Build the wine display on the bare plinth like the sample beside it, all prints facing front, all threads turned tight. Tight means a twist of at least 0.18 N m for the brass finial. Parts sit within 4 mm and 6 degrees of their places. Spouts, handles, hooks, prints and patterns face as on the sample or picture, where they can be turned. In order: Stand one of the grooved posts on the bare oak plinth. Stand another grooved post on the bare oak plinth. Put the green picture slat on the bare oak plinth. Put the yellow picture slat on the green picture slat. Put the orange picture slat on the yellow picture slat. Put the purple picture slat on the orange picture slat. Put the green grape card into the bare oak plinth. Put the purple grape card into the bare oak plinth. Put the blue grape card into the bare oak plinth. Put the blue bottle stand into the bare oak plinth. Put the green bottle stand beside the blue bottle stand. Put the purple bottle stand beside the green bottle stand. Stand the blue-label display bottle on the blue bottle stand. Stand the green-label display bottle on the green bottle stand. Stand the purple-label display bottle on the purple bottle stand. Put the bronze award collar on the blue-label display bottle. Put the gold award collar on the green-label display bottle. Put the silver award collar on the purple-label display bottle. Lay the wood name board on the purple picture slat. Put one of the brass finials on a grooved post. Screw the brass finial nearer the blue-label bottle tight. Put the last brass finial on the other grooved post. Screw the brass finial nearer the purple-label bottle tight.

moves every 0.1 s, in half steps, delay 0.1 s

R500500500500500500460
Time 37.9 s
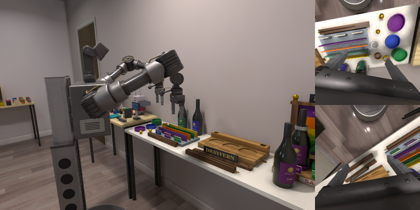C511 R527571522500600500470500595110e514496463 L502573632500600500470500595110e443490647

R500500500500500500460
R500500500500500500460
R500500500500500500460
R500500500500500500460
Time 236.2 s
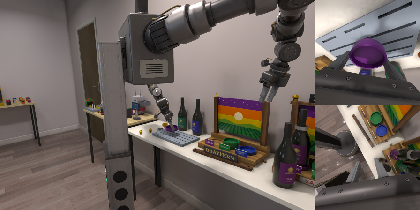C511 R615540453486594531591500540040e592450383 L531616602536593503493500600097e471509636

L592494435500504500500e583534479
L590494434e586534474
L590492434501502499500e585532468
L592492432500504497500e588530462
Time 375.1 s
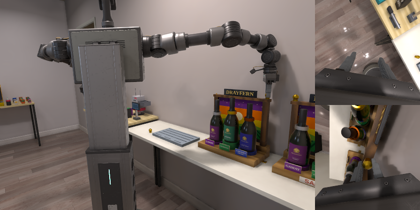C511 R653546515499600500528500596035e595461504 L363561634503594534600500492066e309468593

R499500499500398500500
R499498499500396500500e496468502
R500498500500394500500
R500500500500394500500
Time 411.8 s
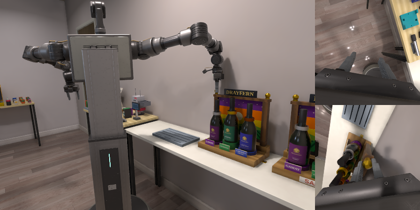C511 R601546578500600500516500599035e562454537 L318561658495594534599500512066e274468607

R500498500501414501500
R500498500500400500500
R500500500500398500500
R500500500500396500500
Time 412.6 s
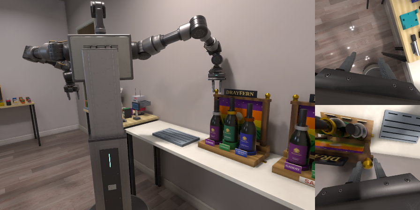C511 R601546578500600500405500532033e561444543 L318561658495594534599500512066e274468607

R500498500501400499500
R499500499500398500500
R499500499500398500500e498480514
R500500500500398500500
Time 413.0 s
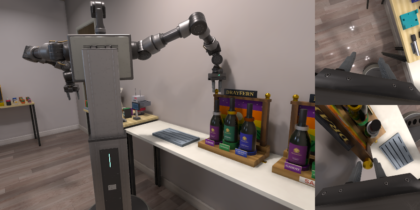C511 R601545578500600500408500461033e561439547 L318561658495594534599500512066e274468607

R500500500500398500500
R500500500500398500500
R500500500500404500500
R500498500500438500500
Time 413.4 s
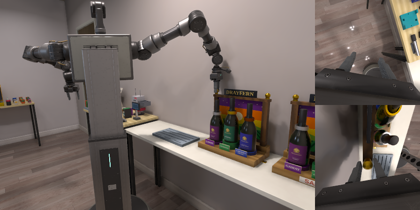C511 R601546578500600500462499407033e561434551 L318561658495594534599500512066e274468607

hold
R500500500501496499500
hold
hold
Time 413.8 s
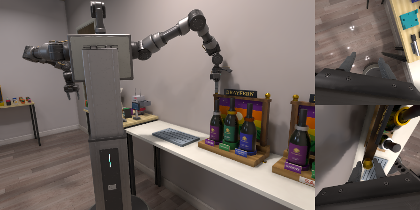C511 R601545578500600500467500406033e561433552 L318561658495594534599500512066e274468607

R500500500500514500492
R500500500500532500500
R500500500500564500500
R500500500500594500500
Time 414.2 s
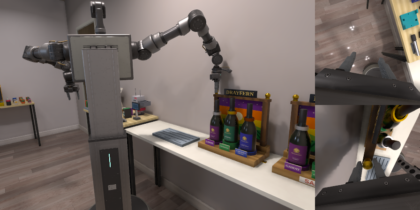C511 R601546578500600500438500421026e561435550 L318561658495594534599500512066e274468607

R500500500500608500492
R500500500501610501500
R500500500501610501492
R499500501500612500500e501532473
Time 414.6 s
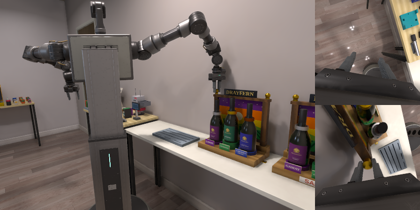C511 R601546578500600500402500479026e561440545 L318561658495594534599500512066e274468607

R499500501500610500500
R500500500501608501500
R500500500501610501500
R499500501500610500500
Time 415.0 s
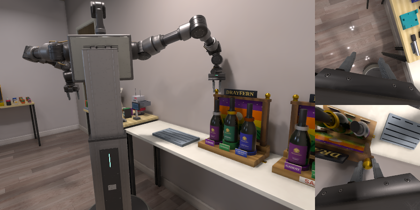C511 R601546578500600500416500555026e561446541 L318561658495594534599500512066e274468607

R499500501500610500500
R500500500501610501500
R500500500501610501500
R500500500500602500500
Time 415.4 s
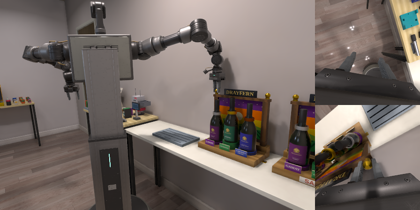C511 R601546578500600500479500598026e562452538 L318561658495594534599500512066e274468607

R499500501501568499500
hold
hold
R500500500
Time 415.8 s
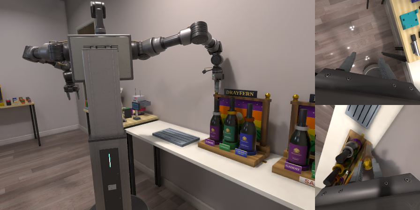C511 R601546578500600500509500600026e562454537 L318561658495594534599500512066e274468607

R500500500501498501510
R500500500501486501508
R500500500500468500500
R500498500500438500500
R500498500500408500500
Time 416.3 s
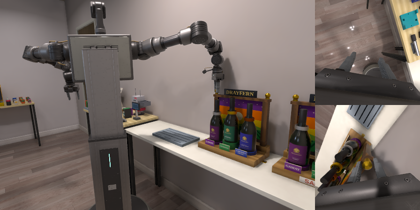C511 R601546578500600500494500600034e562452538 L318561658495594534599500512066e274468607

R500500500500392500500
R499500499500390500500e499478510
R499500499500392500500
R500500500500390500500
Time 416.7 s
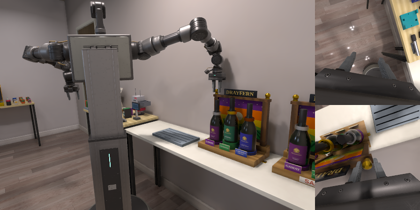C511 R601546578500600500420500561034e561447541 L318561658495594534599500512066e274468607

R500500500500390500500
R499500501500390500500
R500498500500390500500
R500498500500388500500
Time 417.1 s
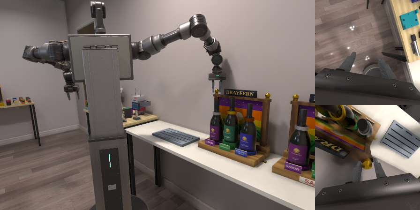C511 R601546578500600500400500496034e561441545 L318561658495594534599500512066e274468607

R500500497500390500500
R499500499500392500500
R500500500500390500500
R500500500500398500500
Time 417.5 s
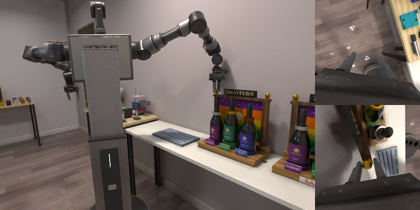C511 R601546578500600500433500426034e561435550 L318561658495594534599500512066e274468607

R500500500500434500500
R500498500501474499500
hold
R500500500500500500500
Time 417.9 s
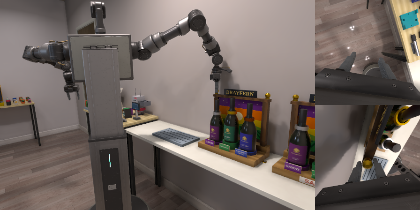C511 R601545578501600500466500406034e561433552 L318561658495594534599500512066e274468607

hold
hold
R500500500500514500492e500508489
R500500500500532500500
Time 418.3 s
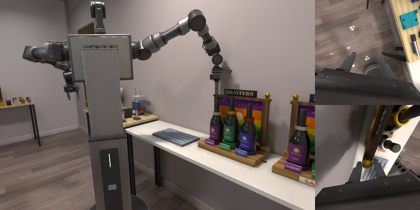C511 R601546578500600500463500407034e561434552 L318561658495594534599500512066e274468607

R500500497500564500500
R500500497500592500492
R500500500500606500500
R500500500500610500500
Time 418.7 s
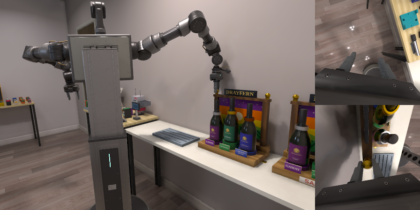C511 R601546578500600500418500442026e561438548 L318561658495594534599500512066e274468607

R500500500500612500492
R500500500500610500500
R499500499500610500500
R499500499500610500500
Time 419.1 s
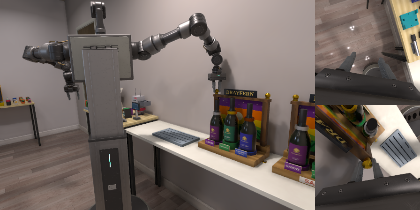C511 R601546578500600500402500518026e561443543 L318561658495594534599500512066e274468607

R500500500500610500500
R500500500500610500500
R499500501500610500500
R499500501500610500500
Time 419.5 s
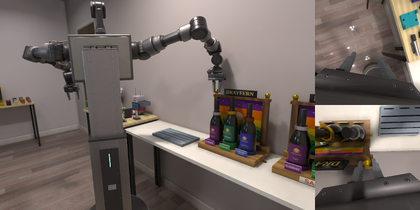C511 R601546578500600500444500583026e562449540 L318561658495594534599500512066e274468607

R500500500500610500500e501536482
R500500500500602500500
R499500499500566500500
hold
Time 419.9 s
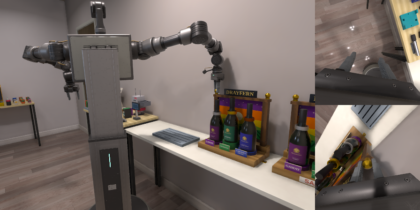C511 R601546578500600500504500600026e562454537 L318561658495594534599500512066e274468607

hold
hold
R499500501500500500500
R499500501500492500510
R500500500500480500508
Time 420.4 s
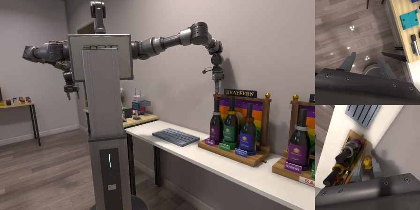C511 R601546578500600500507500600028e562454537 L318561658495594534599500512066e274468607

R500500500500454500500
R500498500500420500500
R500498500500398500500
R500500500500392500500
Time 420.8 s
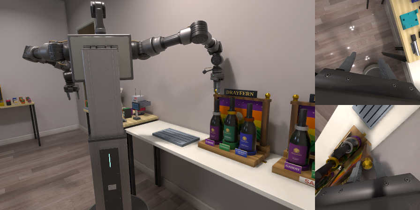C511 R601546578500600500458500591034e562450539 L318561658495594534599500512066e274468607

R500500500500390500500
R500500500500390500500
R500500500500390500500
R497500500500390500500
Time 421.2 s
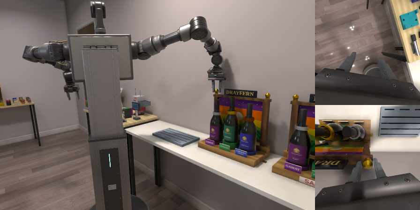C511 R601546578500600500406500535034e561444542 L318561658495594534599500512066e274468607

R497498500500390500500
R500498500500390500500
R501500499500390500500
R501500499500390500500
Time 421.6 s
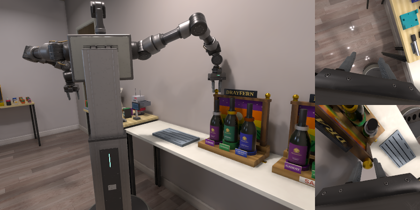C511 R601546578500600500406500467034e561438547 L318561658495594534599500512066e274468607

R500500500500390500500e498480517
R499500499500390500500
R499500499500414500500
R500500500500456500500
